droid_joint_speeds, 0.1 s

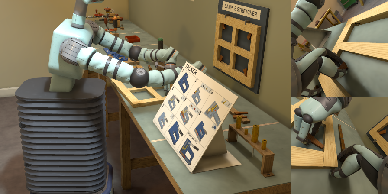R joints 77 30 -39 48 118 -93 -23, 643 -100 15, -17 4 -99, 26 97 -1, 39, tips 13 13 105, 17 66 105, 4 65 105. L joints 73 20 -44 75 104 -90 -17, 537 -60 18, 2 0 -100, 13 99 0, 17, tips 13 -24 104, 18 -53 105, 4 -53 105. Torso joints 154. Base. Camera 374 -1782 693, 3 93 -37, 100 -3 0

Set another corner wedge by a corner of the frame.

[0.00, 0.00, 0.00, 0.00, 0.00, 0.00, 0.00, 0.50, 0.000, 0.000, 0.000, 0.000, 0.000, 0.000, 0.000, 0.000, 0.000, 0.01, 0.00, 0.00, -0.01, 0.01, 0.00, 0.00, 0.98, 0.014, 0.004, 0.009, 0.000, 0.000, 0.000, -0.010, -0.004, 0.003, 0.000, 0.000, 0.000, 0.00]
